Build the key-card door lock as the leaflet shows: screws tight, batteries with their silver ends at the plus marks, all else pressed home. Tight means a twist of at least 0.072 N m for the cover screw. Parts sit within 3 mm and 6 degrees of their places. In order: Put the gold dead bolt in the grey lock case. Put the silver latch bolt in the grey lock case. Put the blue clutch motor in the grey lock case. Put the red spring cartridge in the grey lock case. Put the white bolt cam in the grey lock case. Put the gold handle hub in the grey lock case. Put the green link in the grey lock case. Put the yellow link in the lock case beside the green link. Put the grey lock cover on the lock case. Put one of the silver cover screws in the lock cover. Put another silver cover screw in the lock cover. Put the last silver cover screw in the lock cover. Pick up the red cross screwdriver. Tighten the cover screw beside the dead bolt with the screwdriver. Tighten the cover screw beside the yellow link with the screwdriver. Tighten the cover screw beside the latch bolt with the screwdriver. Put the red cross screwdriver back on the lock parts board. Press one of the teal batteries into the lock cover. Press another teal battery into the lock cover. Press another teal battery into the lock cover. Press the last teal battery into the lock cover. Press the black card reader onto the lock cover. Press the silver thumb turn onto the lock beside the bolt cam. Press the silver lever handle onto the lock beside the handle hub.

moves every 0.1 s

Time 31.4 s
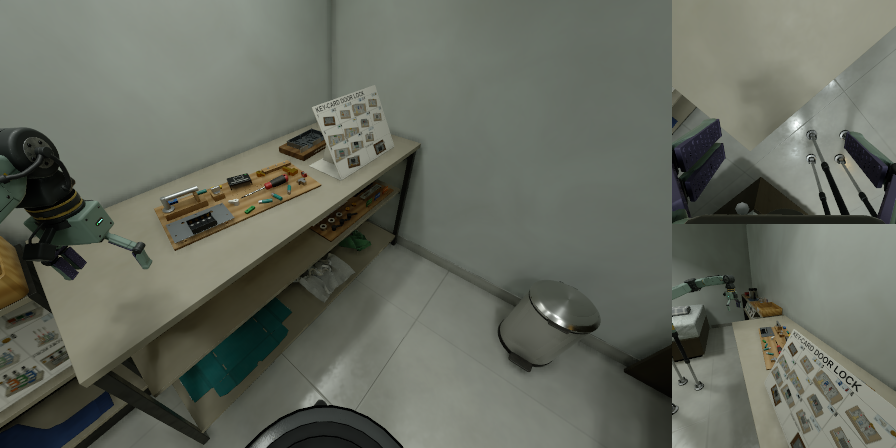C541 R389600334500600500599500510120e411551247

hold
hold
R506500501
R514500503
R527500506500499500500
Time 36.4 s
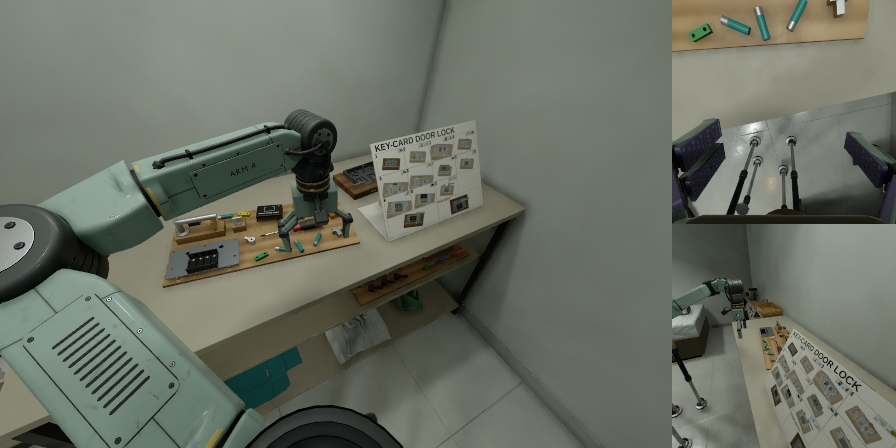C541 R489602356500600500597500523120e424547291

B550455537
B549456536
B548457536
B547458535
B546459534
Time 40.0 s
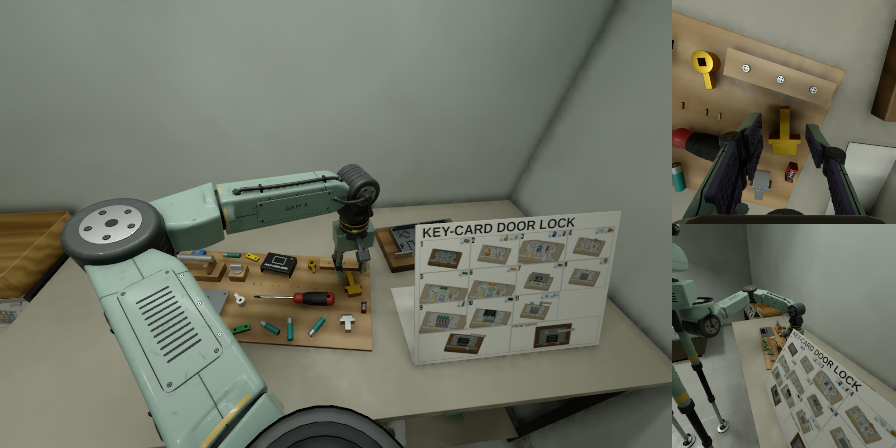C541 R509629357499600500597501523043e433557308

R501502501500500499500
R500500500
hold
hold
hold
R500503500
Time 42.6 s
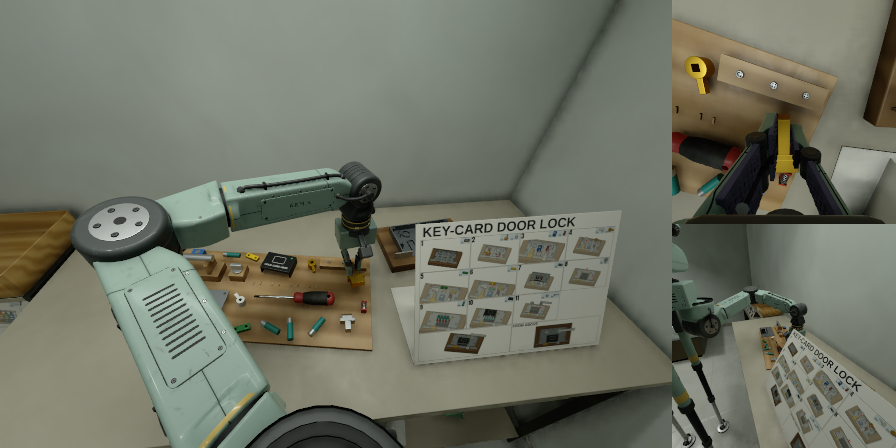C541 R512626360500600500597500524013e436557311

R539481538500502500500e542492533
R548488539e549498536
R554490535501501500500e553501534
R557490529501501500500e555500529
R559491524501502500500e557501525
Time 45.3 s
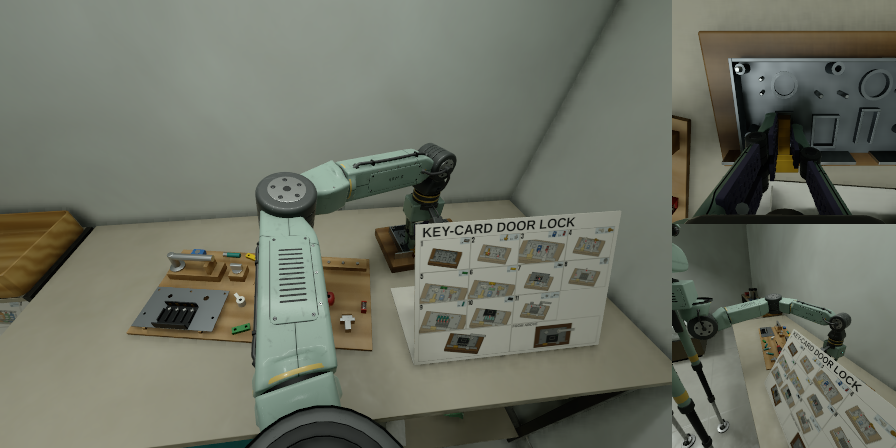C541 R556630383501600498598500519013e479564335

R500501500500500500510
R500501500500500500505
hold
hold
R500497500
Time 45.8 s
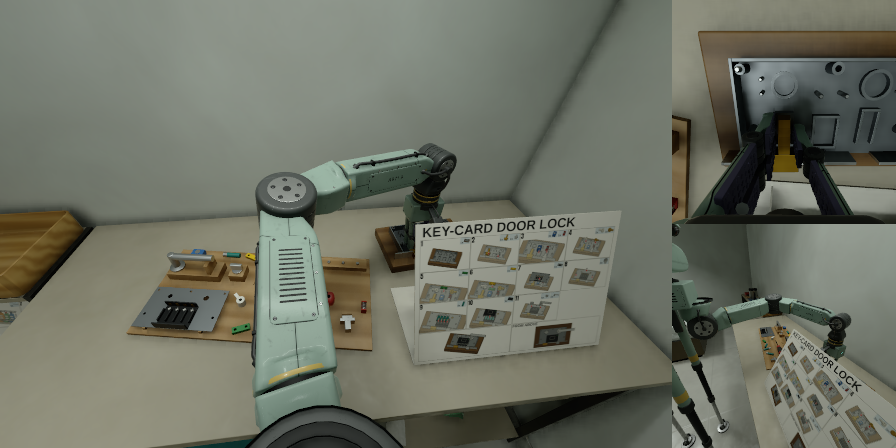C541 R556630383501600498598500519018e479564335

R500491500
R498480500e500487498
R494468499e497481496
R481468498500501500500e485482493
R461479496500502500500e468488489
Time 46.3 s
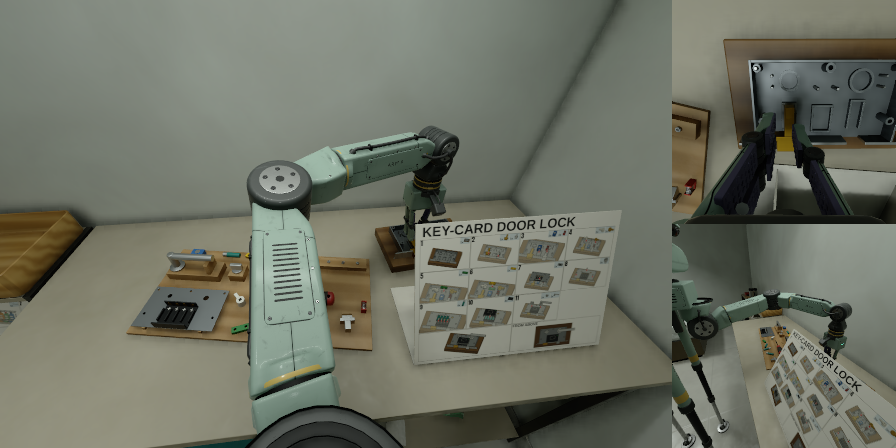C541 R552619383501600498598500518018e477557334

R447492492500503500509e453493483
R441500485500503500500e446497478
R444505474500503500500e446498474
R449507463500504500500e447498469
R458506454499504501500e452498467
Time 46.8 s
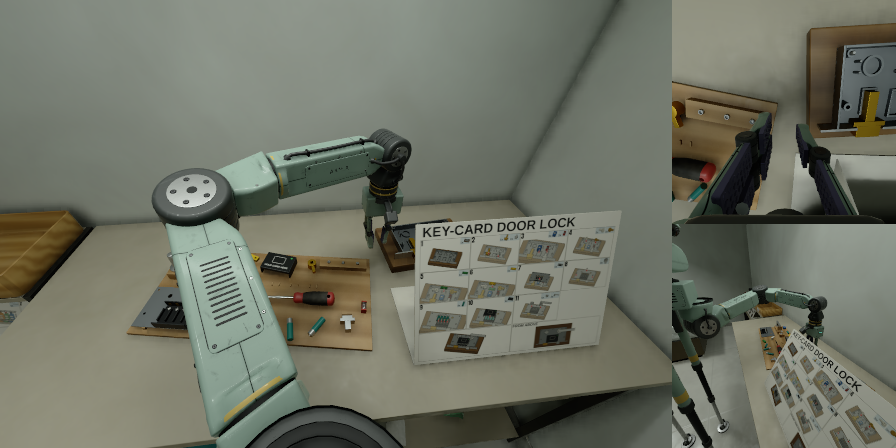C541 R524618372501600500599499513027e449555321

R468506447499504501500e458498467
R475506441500504501500e462498466
R482506440500504500500e468498467
R485506437499504500500e471497466
R486505436499503500500e475497466
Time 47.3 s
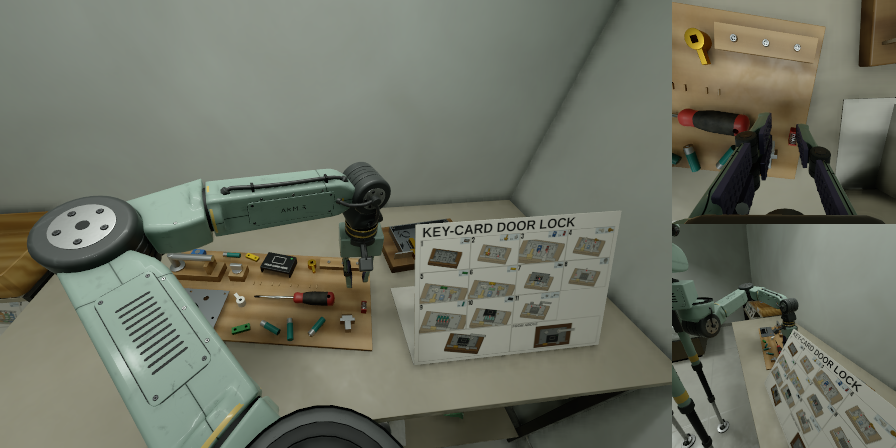C541 R511621342500600501600500506027e430553303

R487508441499503500500e477500468
R489513451499503500500e482503474
R493516466
R496516482
R499512494
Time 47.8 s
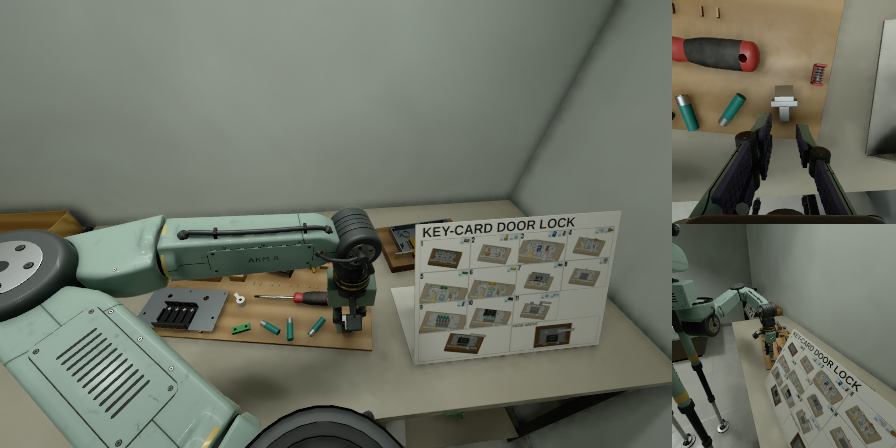C541 R506627321500600501600500502027e421555291

hold
hold
hold
R500503501
R501508501
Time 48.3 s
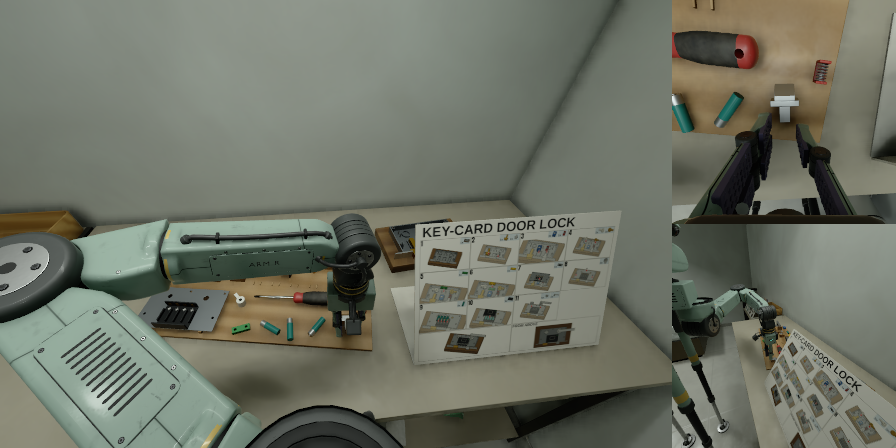C541 R506630321500600500600500502027e421556291

R501512500
R501514500
R500513500
R500510500500499500500
hold
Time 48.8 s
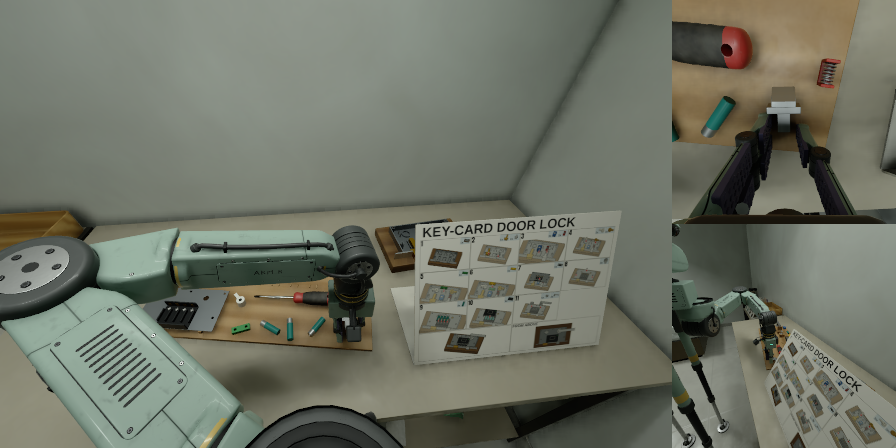C541 R507636320500600500600500503027e422559293

R500501500500500500473
hold
hold
hold
hold
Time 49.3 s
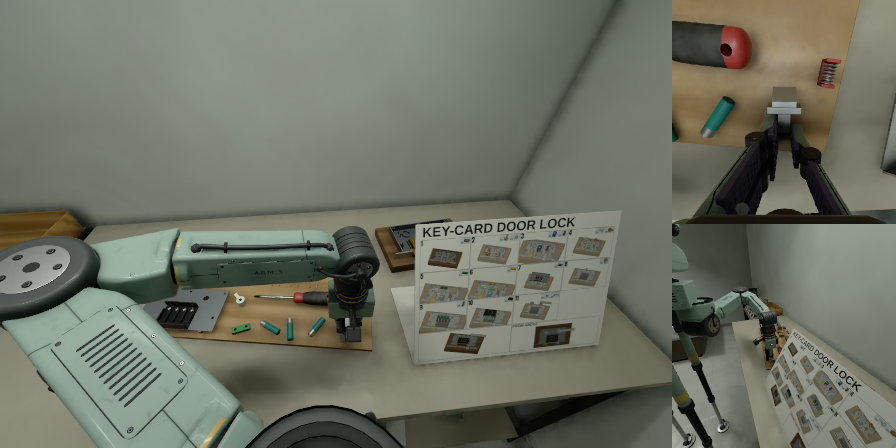C541 R506636320500600500600500503013e422559293

hold
hold
hold
R500499500
R500494501
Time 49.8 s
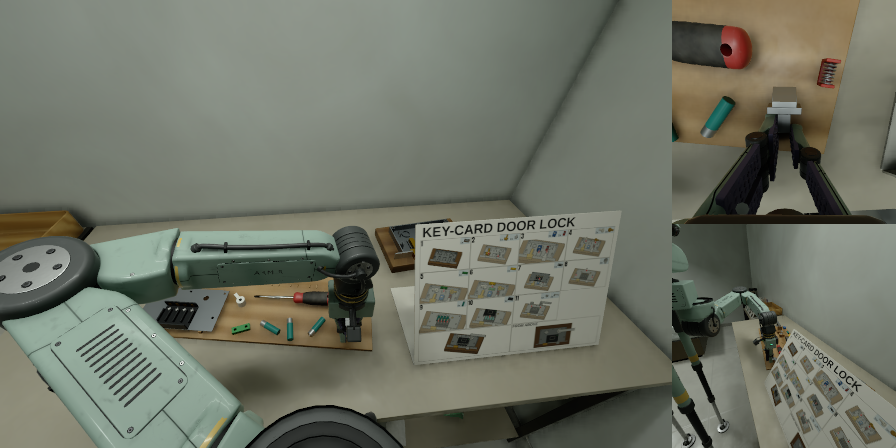C541 R507636320500600500600500502012e422559293

R500486502
R501476507
R501470513500502500500e506486501
R502477520500514500500e507491506
R503486526500526500500
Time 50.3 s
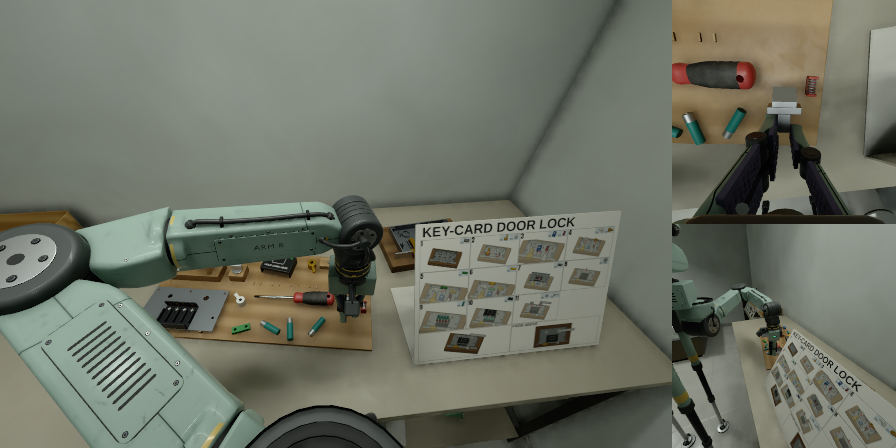C541 R507624327500600500599500489012e423554294

R505493535500533500500
R507496542500535500500
R512497546501536500500e520509529
R516497546501536500500e523506530
R520497543501535500500e527506531
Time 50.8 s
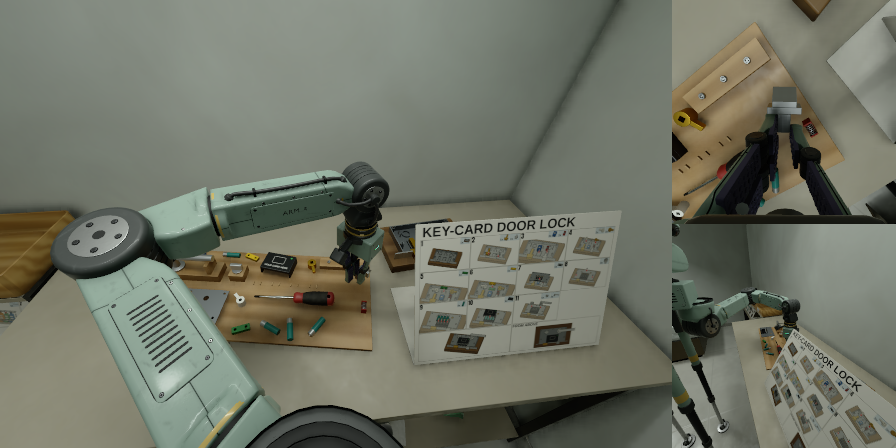C541 R513622349500600499574499432012e431559307

R525496540501535500500e529507531
R526497533502534500500e528505527
R525497527502535500500e525504522
R525497522501536500500e525505520
R528497521501536500500e527505520
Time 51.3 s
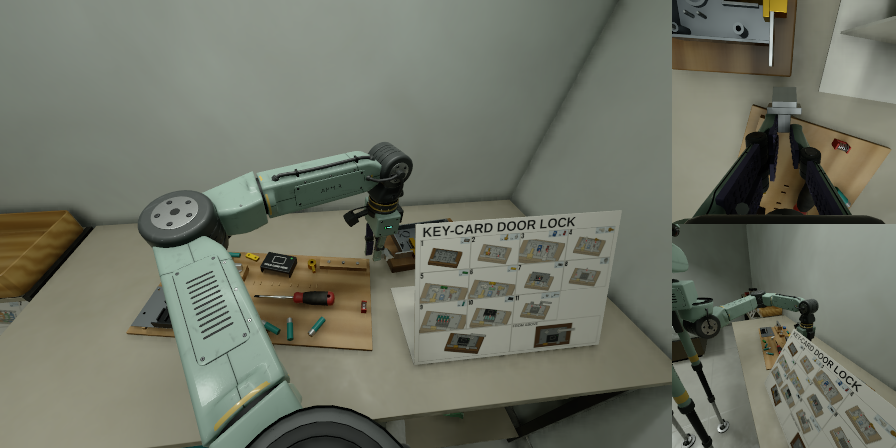C541 R526620365500600499519499402012e446562320

R533497520501536499500e532503521
R537497519501536499500e534502520
R540497518501536500500e538503520
R543497519501537500500e543504520
R544497518501536500500e544502517
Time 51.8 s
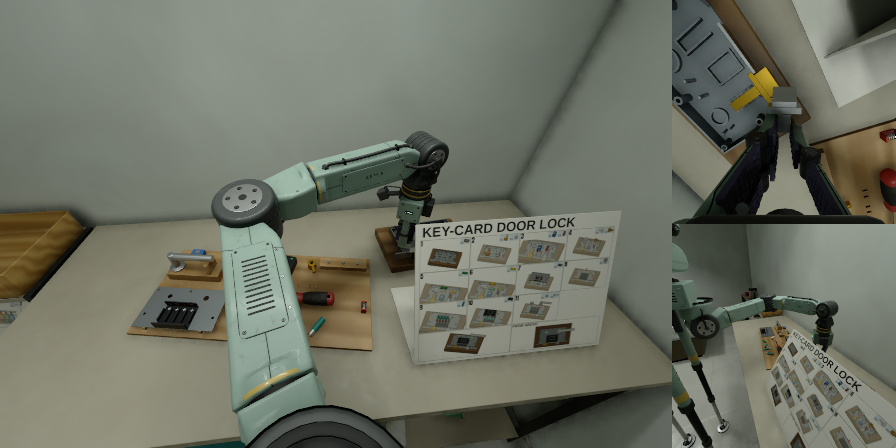C541 R547619375500600499454499411012e465564331

R545497518501537499500e546502515
R545496518501537499500e546502512
R545496518501537499500e547501509
R543497517501536500500e548499506
R539498516501533500500
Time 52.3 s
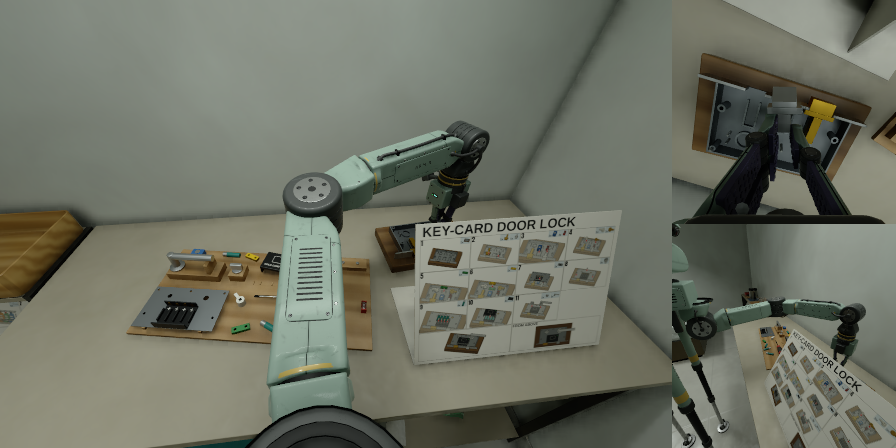C541 R570617384499600499409499458012e491565337

R532503513501527499500
R524509510501520499500
R513513506501511500500
R505512503
R501509501
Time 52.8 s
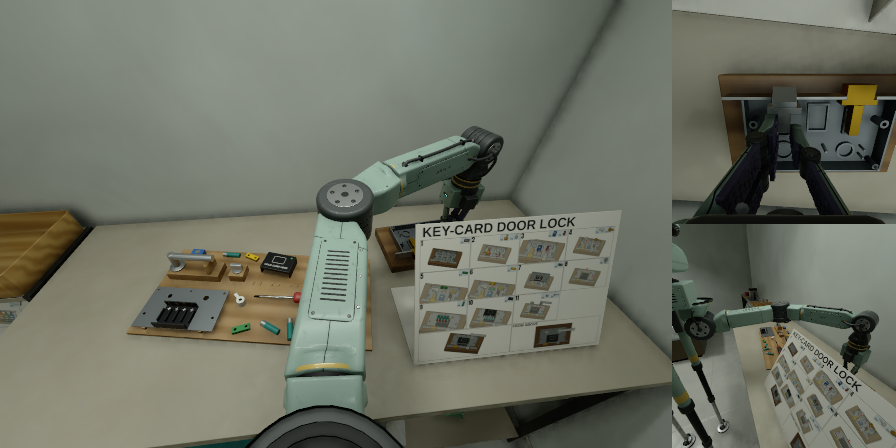C541 R578622388500600500402500481012e504568338

hold
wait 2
R500499500
R500500500
R500504500
R500508500
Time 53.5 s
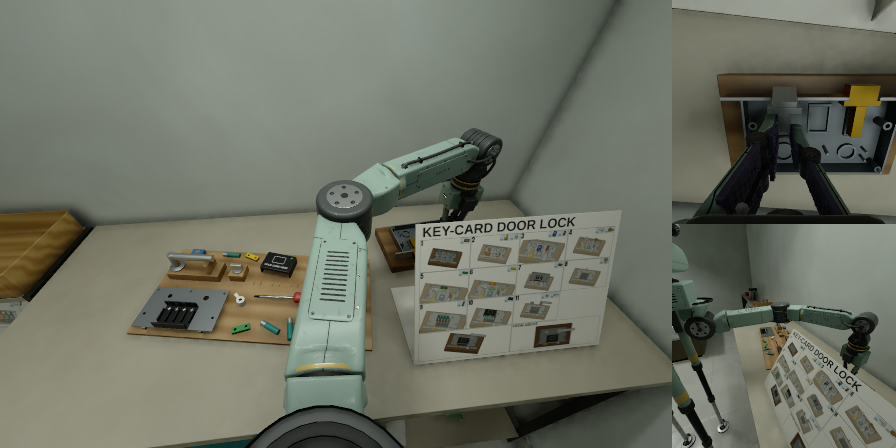C541 R578623388500600500402500481012e503569338

R500512500501499500500
R500513500
R500514500e497505500
R500515500e498504500
R500509499
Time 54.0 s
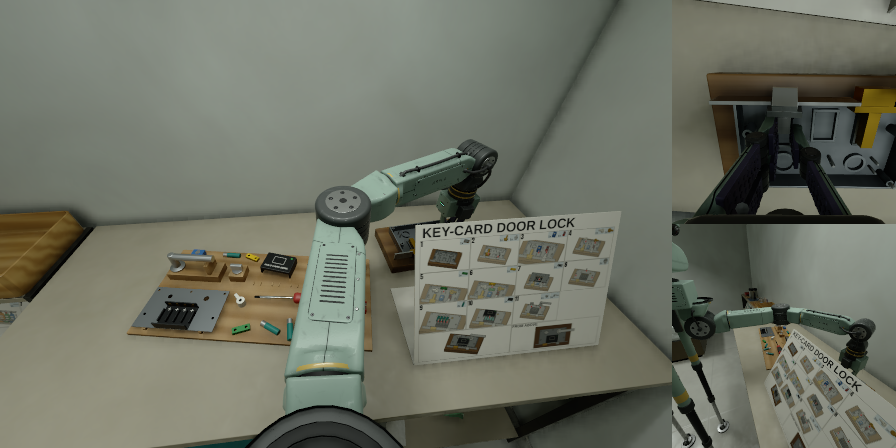C541 R578630388500600501402500480012e503572338

hold
hold
R500497499
R500493499
R500487499
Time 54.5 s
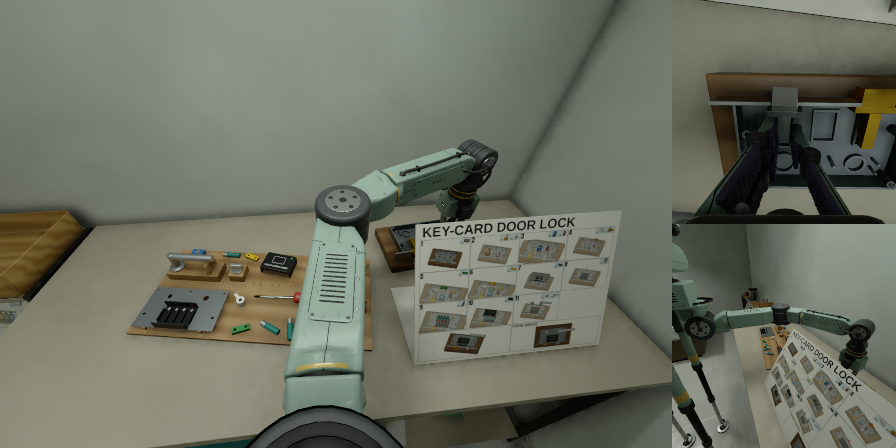C541 R578628388500600502402500480012e502571338

R500483499
R500485499
R500489500
hold
hold
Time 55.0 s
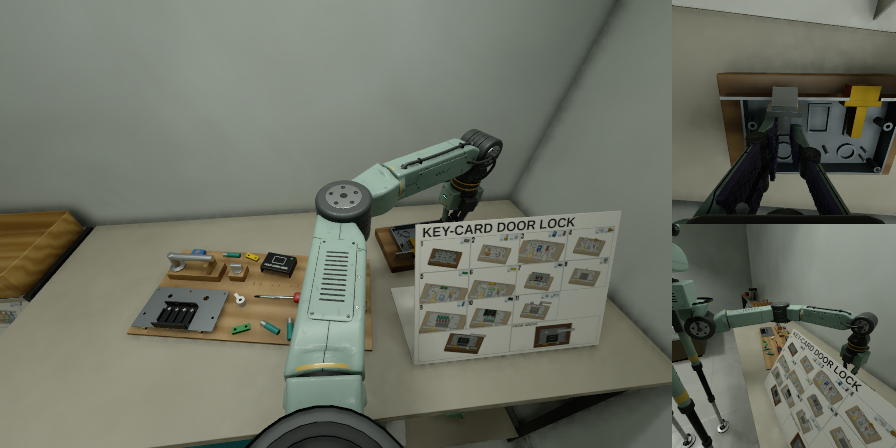C541 R578623388500600501402500480012e503569338

hold
R500500500502500500500
R501501500505500500500
R501501499507500501500
R500502499507500502500
R500504500
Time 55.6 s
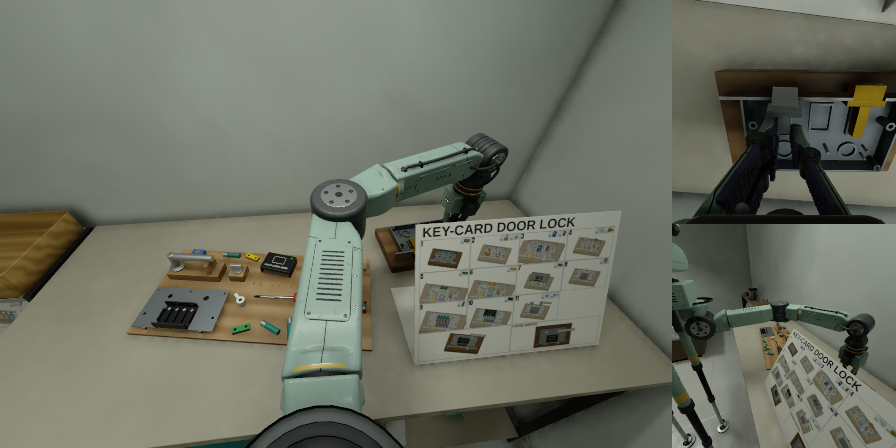C541 R579624387498599510402500480012e501568338

R500507500501500500500e499498500
R500510500e499500500
R500511500e498504500
R500511500
R500509500
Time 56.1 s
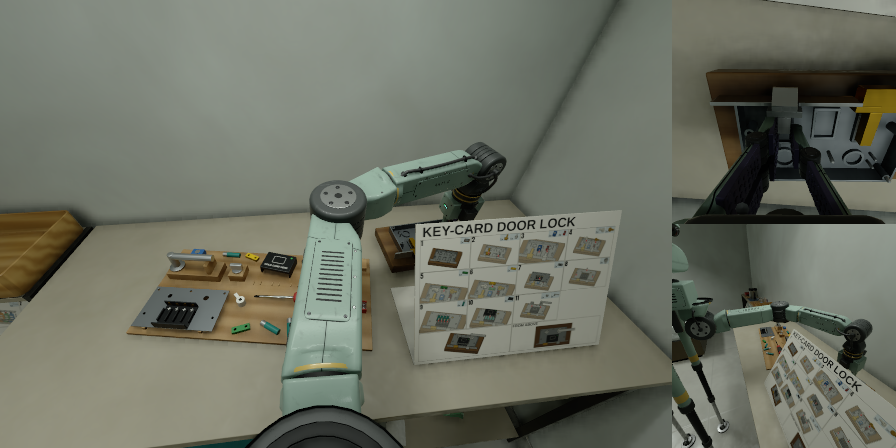C541 R579628388498599511402500480012e500569338

R500505500
hold
hold
R500502500500500500510
R500502500500500500505
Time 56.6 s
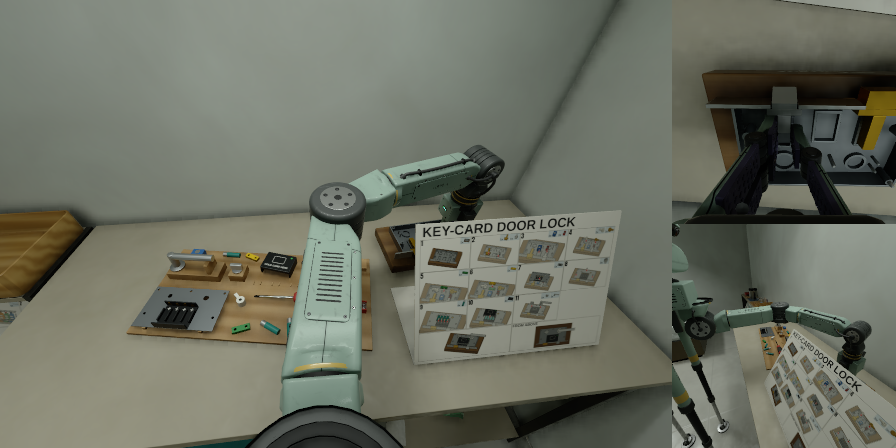C541 R579630388498599511402501480016e500570338

hold
hold
R500498500
R500492500
R499480501
